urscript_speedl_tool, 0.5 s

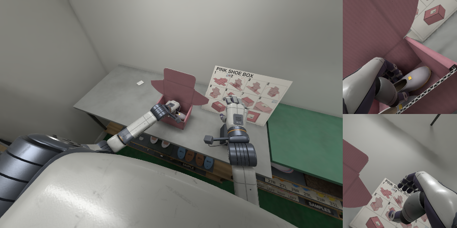R 239 411 316, 11 63 77, 12 -78 61, 60, tips 15 9 124, 21 84 125, 4 84 125, -12 85 122, -28 87 110. L 31 641 452, 13 97 20, -53 24 -81, 27, tips 15 -22 125, 21 -64 125, 4 -63 125, -12 -62 122, -27 -61 109. Base. Head 21 56. Camera 1531, 0 83 56, 100 0 0

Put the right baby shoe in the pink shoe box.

speedl(in_tool([0.000, 0.000, 0.000, 0.00, 0.00, 0.00]), a=5) # right
rq_move(94) # right
set_thumb([0.000, 0.000, 0.000]) # right
set_index([0.000, 0.000, 0.000]) # right
set_middle([0.000, 0.000, 0.000]) # right
set_ring([0.000, 0.000, 0.000]) # right
set_little([0.000, 0.000, 0.000]) # right
speedl(in_tool([0.000, 0.001, 0.010, 0.00, 0.00, 0.00]), a=5) # left
rq_move(222) # left
set_thumb([0.000, 0.000, 0.000]) # left
set_index([0.000, 0.000, 0.000]) # left
set_middle([0.000, 0.000, 0.000]) # left
set_ring([0.000, 0.000, 0.000]) # left
set_little([0.000, 0.000, 0.000]) # left
set_base([0.000, 0.000, 0.000])
set_head([0.00, 0.00])
